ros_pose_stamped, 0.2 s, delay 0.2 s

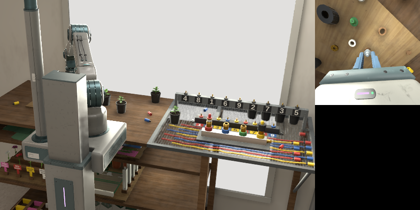R 605 342 55, 0 -1 -100, -77 -64 1, 22. Base. Camera -1425 -670 962, 89 22 -40, 26 -97 3
pose: {position: {x: 0.6046, y: 0.3419, z: 0.0548}, orientation: {x: 0.904, y: -0.427, z: 0.003, w: 0.005}}
gripper: {position: 0.0220}
base: {forward: 0.0000, left: 0.0000, turn_left: 0.000}

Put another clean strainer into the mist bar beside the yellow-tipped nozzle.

pose: {position: {x: 0.6038, y: 0.3417, z: 0.0557}, orientation: {x: 0.904, y: -0.427, z: 0.003, w: 0.004}}
gripper: {position: 0.0000}
base: {forward: -0.0001, left: 0.0000, turn_left: 0.001}
